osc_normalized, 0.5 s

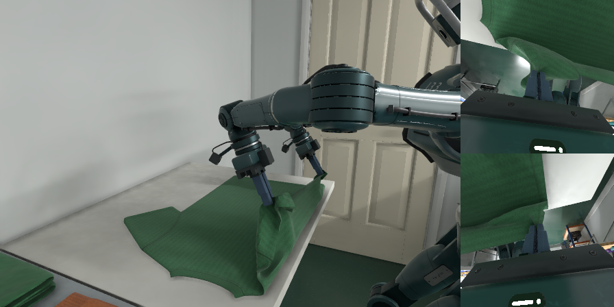R 410 -210 879, -53 -1 -85, 0 -100 1, 4. L 439 278 947, -40 0 -91, 1 -100 0, 4. Base. Camera 216 914 1226, 44 -87 -24, -89 -45 -1

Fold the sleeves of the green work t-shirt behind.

[0.141, -0.003, -0.101, -0.003, 0.159, -0.005, 1.00, 0.297, 0.000, -0.226, 0.008, 0.078, 0.002, 0.89, 0.000, 0.000, 0.000]
